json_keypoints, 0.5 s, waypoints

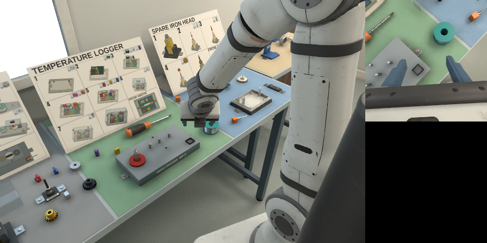R 483 38 107, 51 -19 -84, -36 -93 -1, 74. Camera -158 328 644, 75 -28 -60, -36 -93 -1
{"arm": {"points": [422.0, 60.7, 208.1, 500.0, 81.5, 107.7, 466.4, -6.0, 107.2]}}

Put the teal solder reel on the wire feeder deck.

{"arm": {"points": [469.9, 1.6, 158.4, 550.9, 9.0, 58.5, 503.6, -72.0, 58.2]}}
